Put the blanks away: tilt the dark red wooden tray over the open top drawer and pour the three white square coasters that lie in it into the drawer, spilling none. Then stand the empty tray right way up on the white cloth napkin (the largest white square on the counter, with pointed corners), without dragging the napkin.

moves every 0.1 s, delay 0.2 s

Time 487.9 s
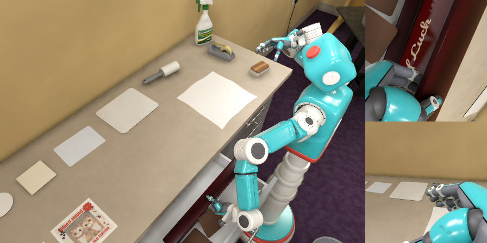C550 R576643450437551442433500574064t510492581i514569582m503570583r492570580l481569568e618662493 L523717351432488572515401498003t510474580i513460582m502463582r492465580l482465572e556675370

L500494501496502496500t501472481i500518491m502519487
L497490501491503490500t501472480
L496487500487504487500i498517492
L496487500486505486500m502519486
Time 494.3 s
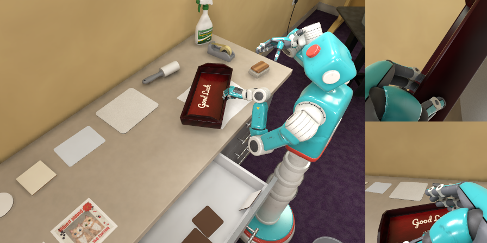C550 R576643450437551442433500574064t510492581i514569582m503570583r492570580l481569568e618662493 L552710466452585523568552449005t512478581i514461582m503466582r492466580l482465571e582727411

L512509517503518504500e495500488
L511510516503518504500
L510512513503516504500
L506516507502510503500
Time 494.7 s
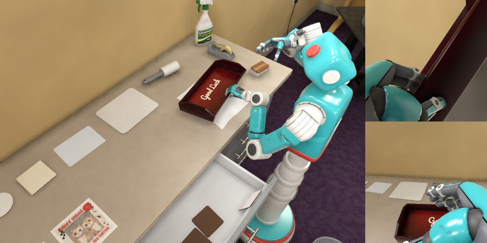C550 R576643450437551442433500574064t510492581i514569582m503570583r492570580l481569568e618662493 L557715474458582538550556434005t512478581i514461582m503466582r493467580l482465571e580727405

L502520501
L501520499502500501500
L501518498503500500500t502467477i499516491l503504498
L501513499504500499500
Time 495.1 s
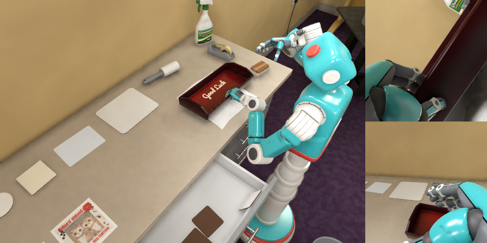C550 R576643450437551442433500574064t510492581i514569582m503570583r492570580l481569568e618662493 L558723476460581542544557431005t511479581i514461581m503466582r493466580l482464571e582728400

L501510499504500499500
L501507499504500499500
L500506499503500498500t500476488i500511495m501511492r500502499l501501499
L500503499t500494498i500503499m500503498r500501500l500501500
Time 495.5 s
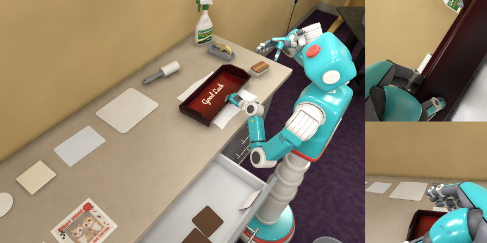C550 R576643450437551442433500574064t510492581i514569582m503570583r492570580l481569568e618662493 L558729476463581546545559433005t511478581i513461581m503466582r493467580l483465571e584730398

Lt500502500i500498500m500499500r500498500l500498500
Lt500505500i501497500m500497500r500496500l499497500
Lt499507501i500494501m500492500r500492500l500491501
Lt499509501i501489501m500486500r500489500l499490501
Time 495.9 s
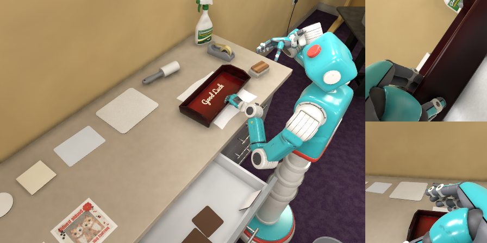C550 R576643450437551442433500574064t510492581i514569582m503570583r492570580l481569568e618662493 L558730476464581547546559434009t512480581i513459581m502464583r493465580l483463571e584730397

Lt499506501i501493501m500489500l499490501
Li501498500m500494500r499492500l500493500
Lt499500500
Li500501500
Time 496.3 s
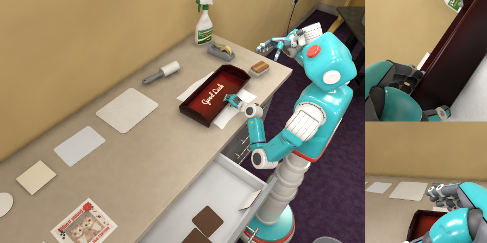C550 R576643450437551442433500574064t510492581i514569582m503570583r492570580l481569568e618662493 L558730476464580547546559434027t511488582i514451582m502451583r492452580l482451572e585730397

Ll500499500
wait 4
L501500499
hold
hold
L501497498
L502493497t500506500i500493500m500493500r500493500l500493500
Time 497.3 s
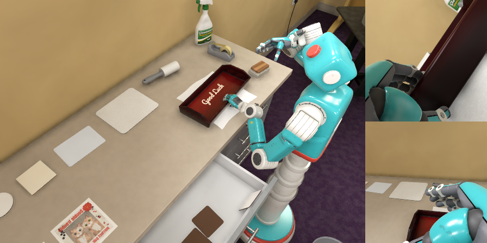C550 R576643450437551442433500574064t510492581i514569582m503570583r492570580l481569568e618662493 L558730476464580547546559434026t510487582i514451582m502451583r492451580l482450572e585730397

L503487497t500510500i500489500m500489500r500489500l500490499
L503483496t500506500i500494500m500495500r500495500l500495500
L504476495t500513500i500488500m500487500r500487500l500490497
L504470494t500513500i500488500m500487500r500488500l500490496
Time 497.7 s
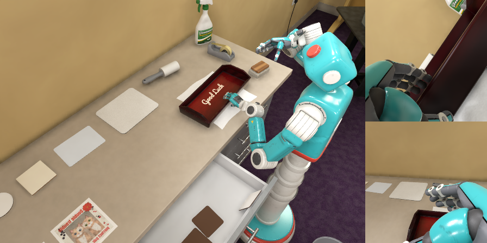C550 R576643450437551442433500574064t510492581i514569582m503570583r492570580l481569568e618662493 L559724475464580547546559434042t510495582i514443583m502443583r492442580l482442572e584729397

L504467495
L503466496i500496499l500496498
L502470497
L500475499r500499500
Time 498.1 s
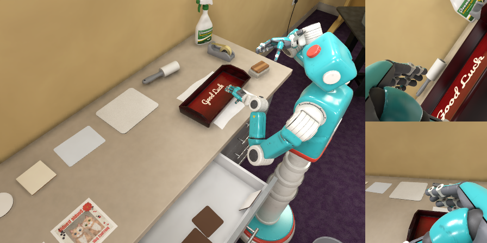C550 R576643450437551442433500574064t510492581i514569582m503570583r492570580l481569568e618662493 L560711473464580547546559434063t510507581i514431582m502430583r492431580l482432568e580727402

L499481500
L500486500
L501492499
hold
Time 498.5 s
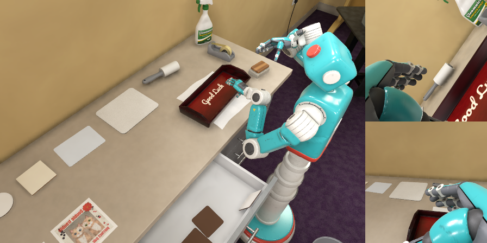C550 R576643450437551442433500574064t510492581i514569582m503570583r492570580l481569568e618662493 L559704473464580547546559434063t510507581i514431582m502430583r491430580l481431568e576725407

hold
hold
hold
hold
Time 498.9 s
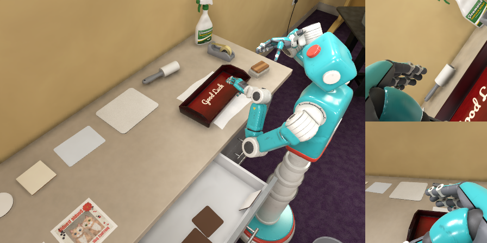C550 R576643450437551442433500574064t510492581i514569582m503570583r492570580l481569568e618662493 L559703473464580547546559434063t510507581i514431582m502430583r491430580l481431568e576724408

hold
hold
hold
hold
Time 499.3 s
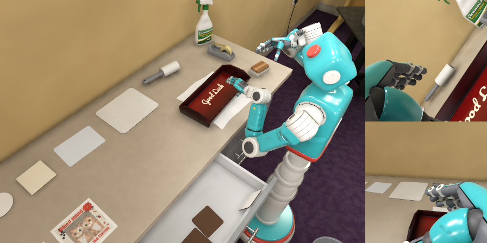C550 R576643450437551442433500574064t510492581i514569582m503570583r492570580l481569568e618662493 L559704473464580547546559434063t510507581i514431582m502430583r491430580l481431568e576724408

hold
hold
hold
hold
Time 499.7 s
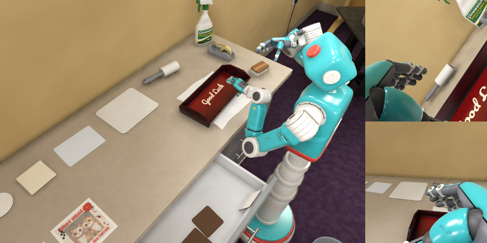C550 R576643450437551442433500574064t510492581i514569582m503570583r492570580l481569568e618662493 L559704473464580547546559434063t510507581i514431582m502430583r491430580l481431568e576724408

done
